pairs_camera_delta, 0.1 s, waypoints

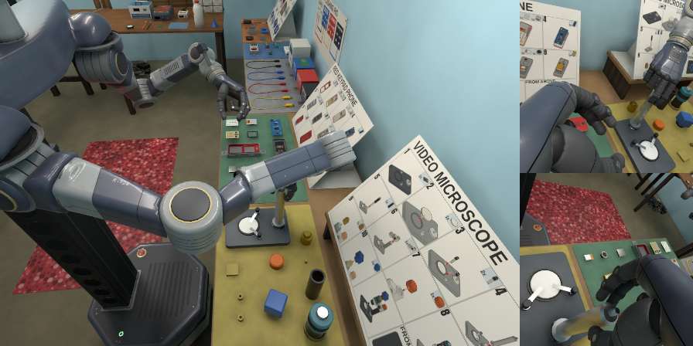R 55 52 758, 0 70 71, -72 -50 49, 28, tips 15 25 124, 24 68 125, 6 68 125, -10 41 66, -21 39 60. L -86 -175 865, -5 98 -17, -100 -4 4, 30, tips 15 -24 124, 24 -69 126, 6 -69 125, -10 -40 66, -22 -39 60. Base. Camera 739, 1 -71 -71

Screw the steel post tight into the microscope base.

R: position x=+0 y=+0 z=+1 rotation rx=-0.2 ry=+0.1 rz=+0.0 grip=-9 thumb thumb_x=+0 thumb_y=+3 thumb_z=+0 index index_x=+0 index_y=-5 index_z=+0 middle middle_x=+0 middle_y=-7 middle_z=+0 ring ring_x=+0 ring_y=+0 ring_z=+0 little little_x=+0 little_y=+0 little_z=+0 | L: position x=+1 y=-1 z=+0 rotation rx=-0.1 ry=-0.4 rz=-0.2 grip=+1 thumb thumb_x=+0 thumb_y=+0 thumb_z=+0 index index_x=+0 index_y=+0 index_z=+0 middle middle_x=+0 middle_y=+0 middle_z=+0 ring ring_x=+0 ring_y=+0 ring_z=+0 little little_x=+1 little_y=+0 little_z=+0 | base forward=+0 left=+0 turn_left=+0.0
